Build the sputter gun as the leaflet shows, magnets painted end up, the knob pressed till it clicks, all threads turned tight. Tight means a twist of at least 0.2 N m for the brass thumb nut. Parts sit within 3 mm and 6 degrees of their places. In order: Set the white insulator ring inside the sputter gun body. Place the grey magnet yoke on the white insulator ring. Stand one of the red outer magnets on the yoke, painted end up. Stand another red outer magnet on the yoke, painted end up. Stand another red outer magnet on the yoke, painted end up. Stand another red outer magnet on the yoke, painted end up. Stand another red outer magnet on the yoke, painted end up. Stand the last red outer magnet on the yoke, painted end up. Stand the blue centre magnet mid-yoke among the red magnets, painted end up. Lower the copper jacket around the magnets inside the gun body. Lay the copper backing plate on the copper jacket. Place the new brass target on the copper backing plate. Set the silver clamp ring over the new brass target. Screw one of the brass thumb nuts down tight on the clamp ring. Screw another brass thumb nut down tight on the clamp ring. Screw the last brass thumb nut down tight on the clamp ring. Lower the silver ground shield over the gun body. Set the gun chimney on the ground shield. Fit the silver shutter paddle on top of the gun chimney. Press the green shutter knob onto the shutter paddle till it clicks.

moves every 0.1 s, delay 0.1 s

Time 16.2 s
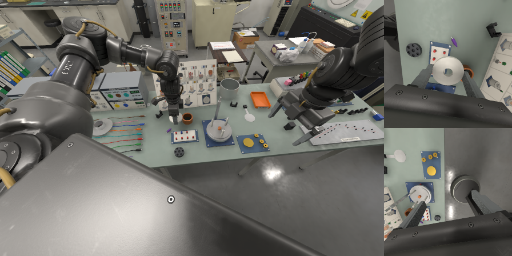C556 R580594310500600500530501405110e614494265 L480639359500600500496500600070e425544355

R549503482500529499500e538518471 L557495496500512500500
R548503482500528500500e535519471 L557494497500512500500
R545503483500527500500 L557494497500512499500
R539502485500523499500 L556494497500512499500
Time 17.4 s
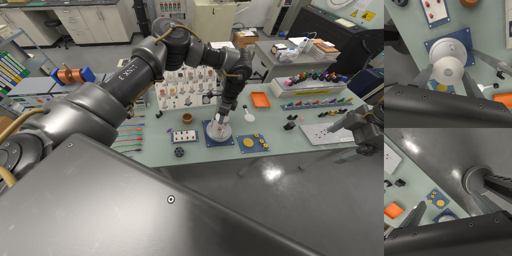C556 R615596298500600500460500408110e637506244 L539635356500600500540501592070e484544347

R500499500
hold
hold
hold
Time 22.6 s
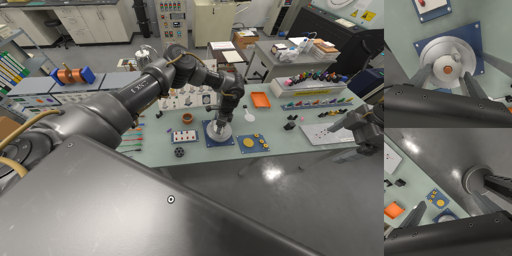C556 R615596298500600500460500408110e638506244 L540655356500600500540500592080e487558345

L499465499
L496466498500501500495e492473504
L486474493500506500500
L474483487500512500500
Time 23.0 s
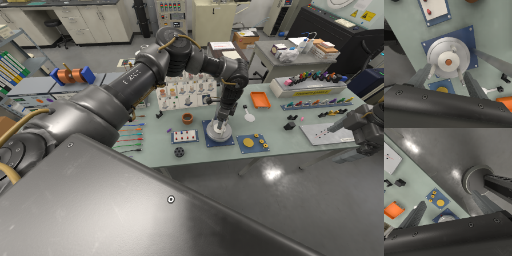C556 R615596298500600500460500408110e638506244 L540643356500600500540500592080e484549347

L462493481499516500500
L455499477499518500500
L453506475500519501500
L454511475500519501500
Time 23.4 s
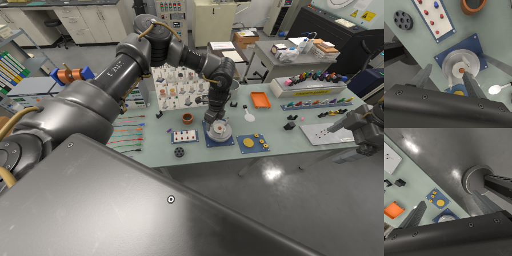C556 R615596298500600500460500408110e638506244 L523639347501600500561499579075e470543352

L456518476499523501500e471506507
L458523478499526500500e472510506
L459527478500526500500e475515505
L459529478500523500500
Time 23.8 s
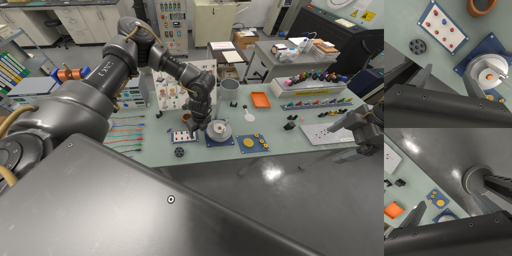C556 R615596298500600500460500408110e638506244 L505647337500600500584500554075e457546355

L460528479500522500500
L460528478499522500500
L465526481500520501500
L471523485500517501500
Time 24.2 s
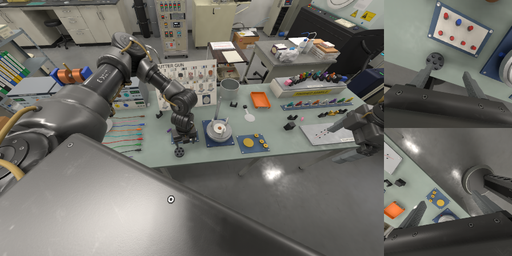C556 R615596298500600500460500408110e638506244 L488659328500600500597500524075e447555356

L482519490500510500500
L490516495
L496510498
L499504500500500500500
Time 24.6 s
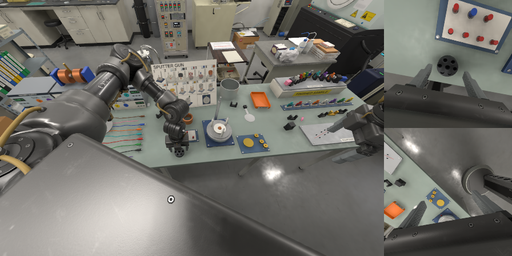C556 R615596298500600500460500408110e638506244 L482666324500600500599500511075e441563356

hold
hold
hold
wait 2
L500506500500501500500
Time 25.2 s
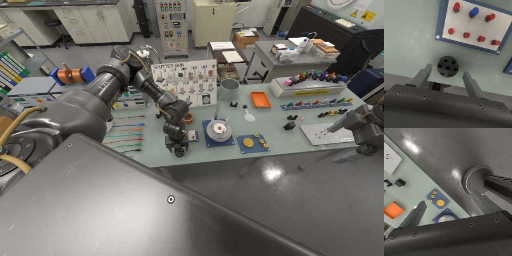C556 R615596298500600500460500408110e638506244 L481667324500600500599500511075e441564356

L500513499e495518497
L499516499e494521496
L499515500
L500509500
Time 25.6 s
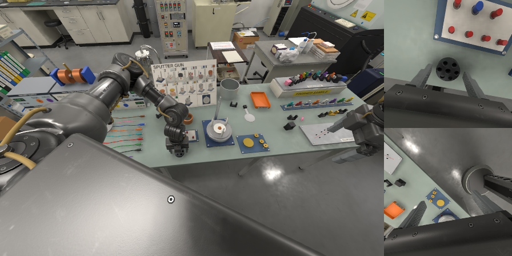C556 R615596298500600500460500408110e638506244 L481672324500600500599500510075e439569355

hold
L500500500
L500500500500500500474
hold
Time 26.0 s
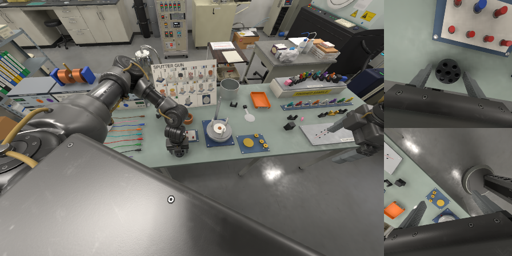C556 R615596298500600500460500408110e638506244 L481674324500600500599500511075e439571354

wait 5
L500500500500500500490
hold
hold
hold
hold
L500490500
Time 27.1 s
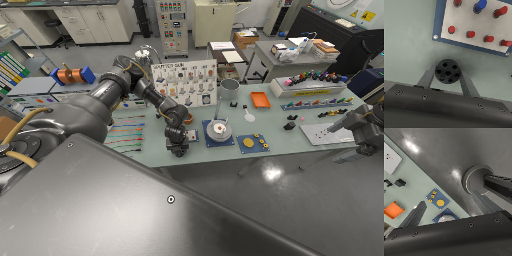C556 R615596298500600500460500408110e638506244 L481674324500600500599500510056e439571354

L500480500
L502468501
L506462502500499500500
L514464507500494500500
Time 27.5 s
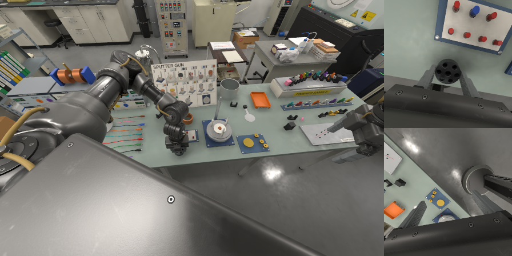C556 R615596298500600500460500408110e638506244 L481667324500600500599500511056e439566355

L524470512500487500500
L534474518500481500500
L542473522500478500500e529475500
L546473524500476500500e532476497
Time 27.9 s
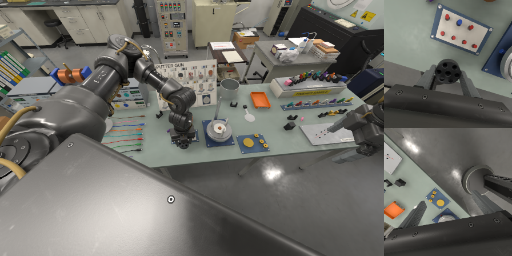C556 R615596298500600500460500408110e638506244 L491654329500600500596500527056e445555357

L546473524500476500500e531479496
L545473523500476500500e529483495
L545473524500476500500e529485494
L544475523501475499500e531486492
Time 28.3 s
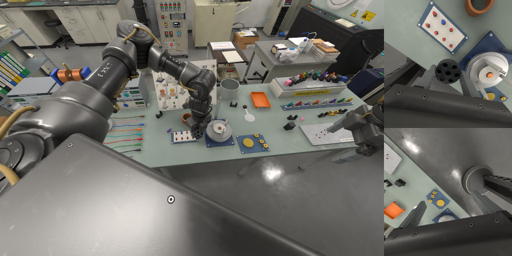C556 R615596298500600500460500408110e638506244 L509642339500600499581501559056e458546355

L544479523501474500500e535485490
L545486523500477500500e539487487
L545493523500481499500e541495485
L536503519501485499500e534506487
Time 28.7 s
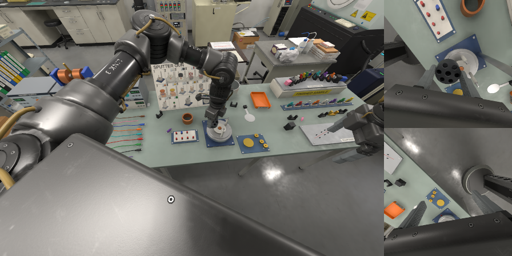C556 R615596298500600500460500408110e638506244 L528634349500600499555501584056e473541351

L525512514501489500500e526513490
L512520508501494500500e516516494
L504524503
L500526501
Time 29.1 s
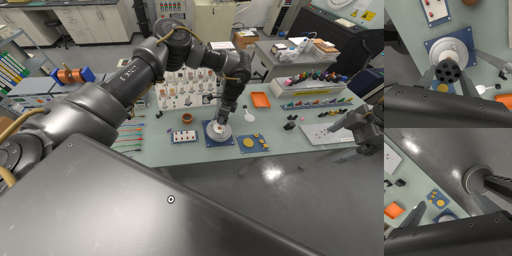C556 R615596298500600500460500408110e637506244 L540638356500600500540500592056e484545347

L499525500
L499522499
L500518499
L500510500
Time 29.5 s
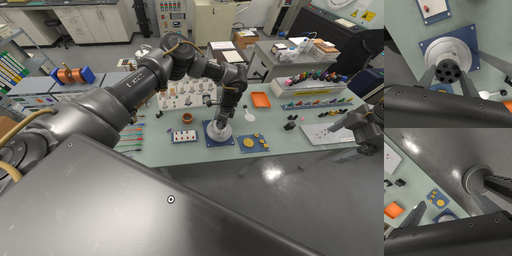C556 R615596298500600500460500408110e638506244 L540648356500600500540500592056e486552346

hold
hold
L499499499
hold
hold
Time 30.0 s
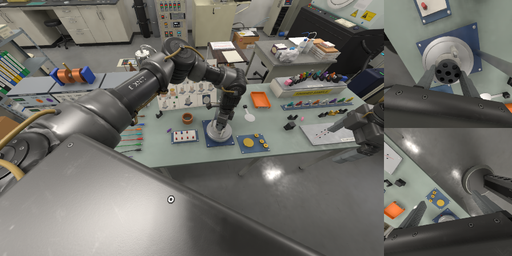C556 R615596298500600500460500408110e638506244 L540652356500600500540500592056e487554346

hold
L500500500
L499502500
L499504499
L499504500
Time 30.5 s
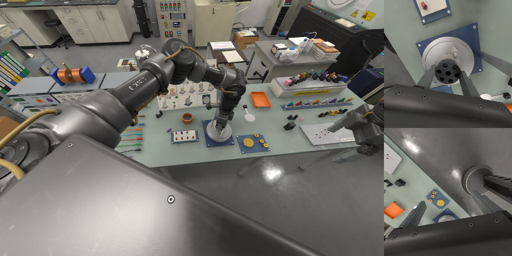C556 R615596298500600500460500408110e638506244 L540653356500600500540500592056e487555346

L499504500
L499504500
L500503499
L500503499
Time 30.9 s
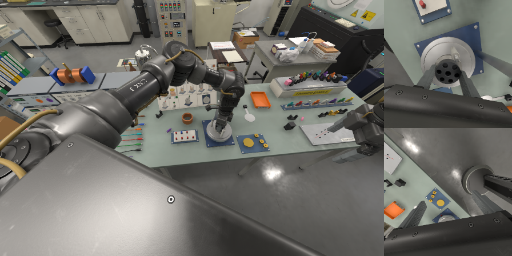C556 R615596298500600500460500408110e638506244 L540655356500600500540500592056e487556346

hold
hold
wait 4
L499500500500500500510
L499500500500500500509
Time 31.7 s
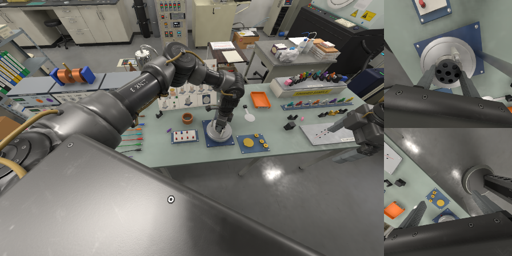C556 R615596298500600500460500408110e638506244 L540656356500600500540500592056e487557346

hold
hold
hold
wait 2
L500490500
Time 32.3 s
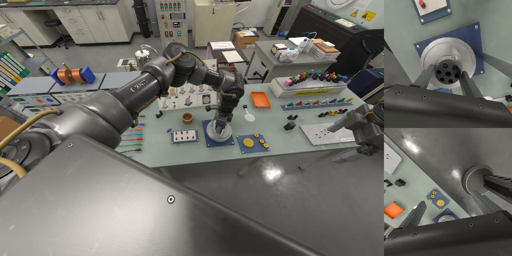C556 R615596298500600500460500408110e638506244 L540656356500600500540500592065e487557346

L500480500
L500472500
L500467499
L499464499
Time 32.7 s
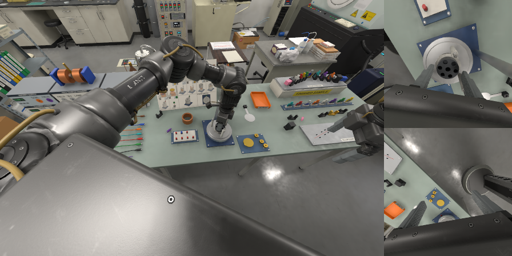C556 R615596298500600500460500408110e638506244 L540649356500600500540500592065e486552346

L496465499
L484473497
L469483495500500500460e468482512
L456495492499500500460e460488514
